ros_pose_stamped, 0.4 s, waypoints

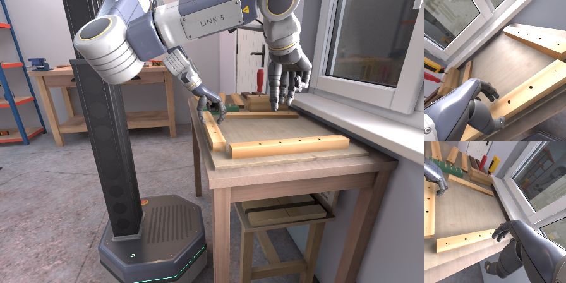R 413 -420 940, 0 0 -100, 71 71 0, 52, tips 15 13 124, 24 80 125, 6 80 125, -10 40 66, -22 39 60. L 285 -135 815, 0 0 -100, -100 1 0, 42, tips 15 -18 124, 24 -75 125, 6 -76 125, -10 -40 66, -21 -39 60. Base. Camera 174 -923 1065, 13 91 -39, 99 -15 -2
right_pose: {position: {x: 0.4132, y: -0.4198, z: 0.9404}, orientation: {x: -0.383, y: -0.924, z: -0.001, w: 0.000}}
right_gripper: {position: 0.0516}
right_thumb: {thumb_x: 0.0145, thumb_y: 0.0134, thumb_z: 0.1242}
right_index: {index_x: 0.0236, index_y: 0.0800, index_z: 0.1251}
right_middle: {middle_x: 0.0060, middle_y: 0.0801, middle_z: 0.1250}
right_ring: {ring_x: -0.0097, ring_y: 0.0403, ring_z: 0.0656}
right_little: {little_x: -0.0215, little_y: 0.0393, little_z: 0.0599}
left_pose: {position: {x: 0.2849, y: -0.1348, z: 0.8152}, orientation: {x: 0.705, y: -0.709, z: -0.001, w: 0.000}}
left_gripper: {position: 0.0423}
left_thumb: {thumb_x: 0.0151, thumb_y: -0.0184, thumb_z: 0.1240}
left_index: {index_x: 0.0236, index_y: -0.0754, index_z: 0.1252}
left_middle: {middle_x: 0.0061, middle_y: -0.0760, middle_z: 0.1249}
left_ring: {ring_x: -0.0099, ring_y: -0.0403, ring_z: 0.0661}
left_little: {little_x: -0.0215, little_y: -0.0391, little_z: 0.0600}
base: {forward: 0.0000, left: 0.0000, turn_left: 0.000}

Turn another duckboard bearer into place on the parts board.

right_pose: {position: {x: 0.4132, y: -0.4199, z: 0.9404}, orientation: {x: -0.383, y: -0.924, z: -0.001, w: 0.000}}
right_gripper: {position: 0.0521}
right_thumb: {thumb_x: 0.0146, thumb_y: 0.0135, thumb_z: 0.1242}
right_index: {index_x: 0.0236, index_y: 0.0796, index_z: 0.1251}
right_middle: {middle_x: 0.0060, middle_y: 0.0801, middle_z: 0.1249}
right_ring: {ring_x: -0.0098, ring_y: 0.0404, ring_z: 0.0654}
right_little: {little_x: -0.0214, little_y: 0.0391, little_z: 0.0594}
left_pose: {position: {x: 0.2847, y: -0.1346, z: 0.8004}, orientation: {x: 0.705, y: -0.709, z: -0.001, w: 0.000}}
left_gripper: {position: 0.0382}
left_thumb: {thumb_x: 0.0152, thumb_y: -0.0173, thumb_z: 0.1241}
left_index: {index_x: 0.0236, index_y: -0.0726, index_z: 0.1253}
left_middle: {middle_x: 0.0061, middle_y: -0.0693, middle_z: 0.1249}
left_little: {little_x: -0.0206, little_y: -0.0392, little_z: 0.0592}
base: {forward: 0.0001, left: 0.0000, turn_left: 0.000}
